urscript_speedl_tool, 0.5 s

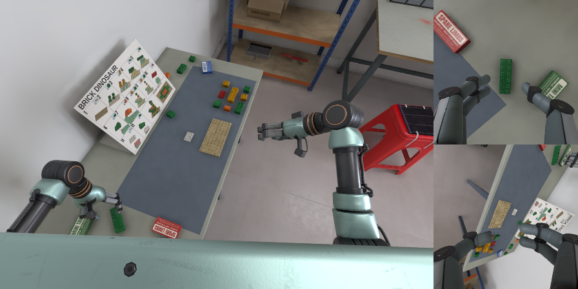R 163 589 369, -59 77 24, -81 -55 -20, 40, tips 0 -29 129, 12 28 131, -12 28 131. L -378 754 164, 11 97 -22, -90 0 -44, 52, tips 0 35 146, 12 -34 146, -12 -34 147. Base. Head 2 60. Camera 852, 0 87 50, 100 0 0

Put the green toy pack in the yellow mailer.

speedl(in_tool([0.000, 0.000, 0.000, 0.00, 0.00, 0.00]), a=5) # right
rq_move(174) # right
set_thumb([0.000, 0.000, 0.000]) # right
set_index([0.000, 0.000, 0.000]) # right
set_middle([0.000, 0.000, 0.000]) # right
speedl(in_tool([-0.026, -0.002, 0.120, 0.00, 0.00, 0.00]), a=5) # left
rq_move(168) # left
set_thumb([0.000, -0.013, -0.002]) # left
set_index([0.000, 0.011, -0.002]) # left
set_middle([0.000, 0.011, -0.002]) # left
set_base([0.000, 0.000, 0.000])
set_head([0.00, 0.00])
